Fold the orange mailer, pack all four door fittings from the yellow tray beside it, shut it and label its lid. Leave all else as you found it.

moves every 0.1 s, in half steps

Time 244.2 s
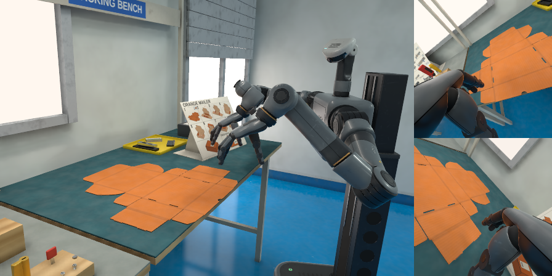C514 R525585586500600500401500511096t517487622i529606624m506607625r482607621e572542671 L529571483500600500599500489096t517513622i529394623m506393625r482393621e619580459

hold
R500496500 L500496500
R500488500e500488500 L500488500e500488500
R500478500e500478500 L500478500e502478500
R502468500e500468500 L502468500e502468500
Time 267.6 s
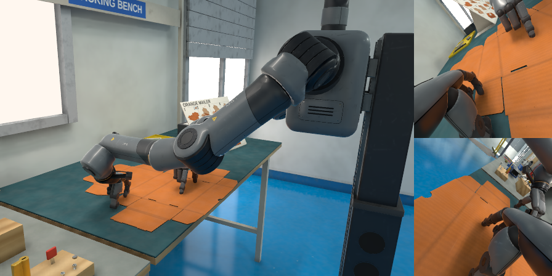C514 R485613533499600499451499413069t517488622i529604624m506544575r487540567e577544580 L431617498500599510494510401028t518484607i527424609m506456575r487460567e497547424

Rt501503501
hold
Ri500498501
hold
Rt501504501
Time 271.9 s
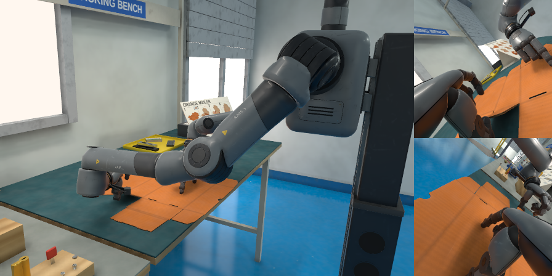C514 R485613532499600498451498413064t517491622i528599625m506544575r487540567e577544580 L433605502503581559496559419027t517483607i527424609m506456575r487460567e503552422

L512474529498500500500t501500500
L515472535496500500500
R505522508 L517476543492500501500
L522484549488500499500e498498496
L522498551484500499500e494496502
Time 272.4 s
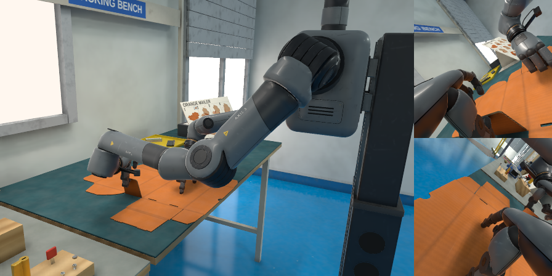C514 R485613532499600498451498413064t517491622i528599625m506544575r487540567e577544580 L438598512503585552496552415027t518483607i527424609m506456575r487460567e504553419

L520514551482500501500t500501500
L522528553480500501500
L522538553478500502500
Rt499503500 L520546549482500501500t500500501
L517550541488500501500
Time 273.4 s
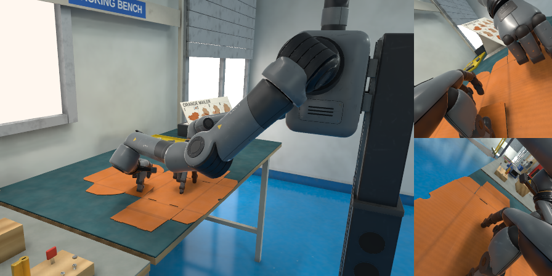C514 R485613532499600499451498413064t517491622i528600625m506544575r487540567e577544580 L446612528502594535494535406028t517484608i527424609m506456575r487460567e503553432

L479446465506500500500t500500499
L473448454500500500500
Rt499503500 L472464452492500501500
L473472456488500499500
L479470459486500499500
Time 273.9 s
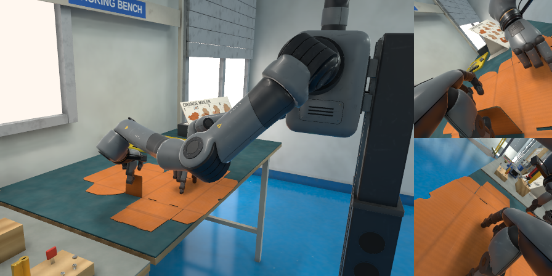C514 R485613532499600499451498413064t517491622i528600625m506544575r487540567e577544580 L440599515501595531495531405027t518483607i527424609m506456575r487460567e501551422

Rt500504501 L497456458480506501500
L519450453478514502500
L538470437482522501500
Rt499504501 L555500424486528501500
L569516423490526501500e525498426
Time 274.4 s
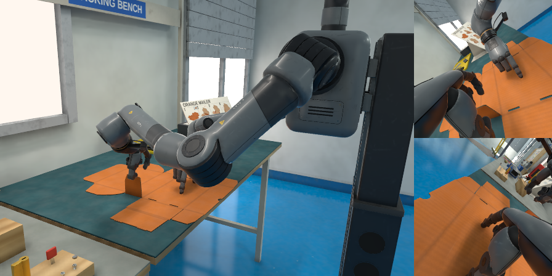C514 R485613532499600498451498413064t517491622i528599625m506544575r487540567e577544580 L449592497502599515478515404027t518483607i527424609m506456575r487460567e501547408

L575524428492522501500
Rt499503500 L582530436492518501500
L584532442494514500500
L584534444494510500500
L584534442494510500500
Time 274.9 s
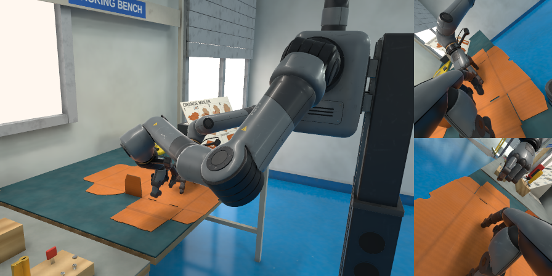C514 R485613532499600499451498413064t517491622i528600625m506544575r487540567e577544580 L473600480502600508465508407027t518483607i527424609m506456575r487460567e513547388

L584534442494512500500
L578530448494510498500
L548518468496506498500
hold
R504522506
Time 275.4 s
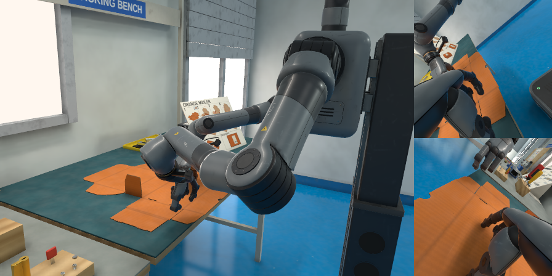C514 R485613532499600499451498413064t517491622i528600625m506544575r487540567e577544580 L486604470502600505459505409027t518483607i527424609m506456575r487460567e523545376

L496502504
hold
hold
hold
hold
hold
Rt500503501
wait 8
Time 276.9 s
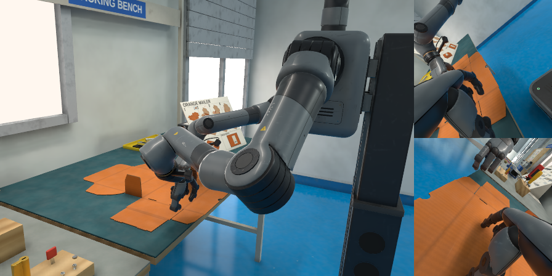C514 R485613532499600498451498413064t517491622i528599625m506544575r487540567e577544580 L486605470502600505459505409027t518483607i527424609m506456575r487460567e523545377

L496532502504500498500
L494560502508502495500
L496554504508500495500
L498536506
L500528506500500500500
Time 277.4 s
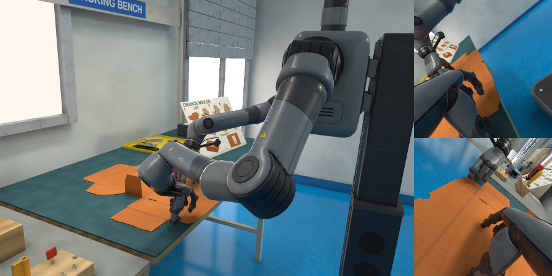C514 R485613532499600498451498413064t517491622i528599625m506544575r487540567e577544580 L486615471505599510459511409027t518483607i527424609m506456575r487460567e524549380

L501524508
L501514510
L505506512
L507506516
L505506516
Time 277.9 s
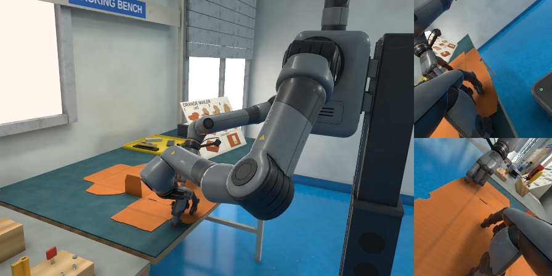C514 R485613532499600498451498413064t517491622i528599625m506544575r487540567e577544580 L487618473504600509459510410027t518483607i527424609m506456575r487460567e524550381

L503506512t499500501
R505522508
hold
Lt499498500
L503506508
L503506508504500498500t499497500
L500500506516502493500
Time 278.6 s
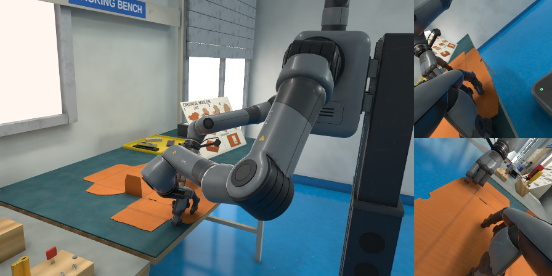C514 R485613532499600498451498413064t517491622i528599625m506544575r487540567e577544580 L487617474504599509459510409029t518485608i527424609m506456575r487460567e524550382

L500494502525502486500
L498490502529500484500t499496499
L498488502531500486500t499496499
L498488502531500486500
L498488502531500486500
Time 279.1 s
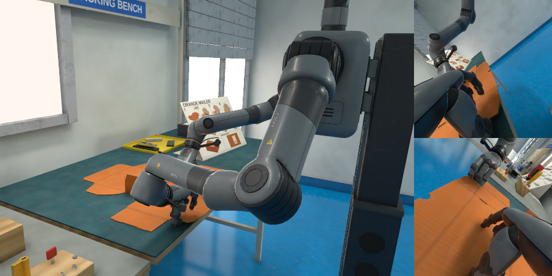C514 R485613532499600498451498413064t517491622i528599625m506544575r487540567e577544580 L487614473515593534461537416029t517485608i527424609m506456575r487460567e528552381

L496488502529500486500t500495498
L496488502527500486500
L500484506521500488500
L503480512514502493500
L505478516t500498500
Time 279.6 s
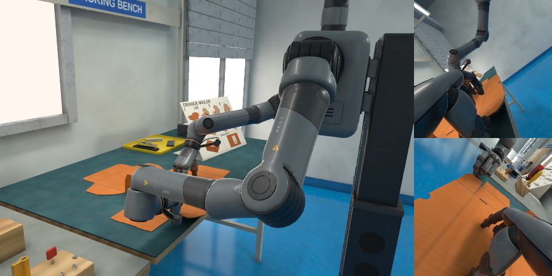C514 R485613532499600498451498413064t517491622i528599625m506544575r487540567e577544580 L487610473524582552466557425026t517482607i527424609m506456575r487460567e531555383

L505478518
L505488516502500498500
L503498512t500499501
hold
hold
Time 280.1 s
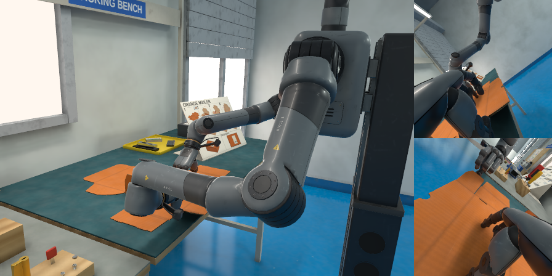C514 R485613532499600498451498413064t517491622i528599625m506544575r487540567e577544580 L488606474524581553466558426026t517482607i527424609m506456575r487460567e531554383

Lt500499501
Lt500500501
L503498512
L505488516
L510476523t500500502
L514470533500500500500
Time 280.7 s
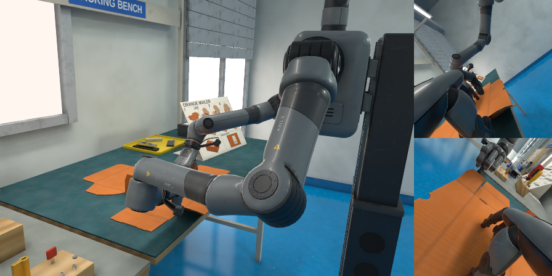C514 R485613532499600498451498413064t517491622i528599625m506544575r487540567e577544580 L489603476524581553466558426027t517483607i527424609m506456575r487460567e531554382

L519472539496500500500
L521478547492500503500
L522484551490500505500
L522500551486500505500
L522518551484500507500e479500514
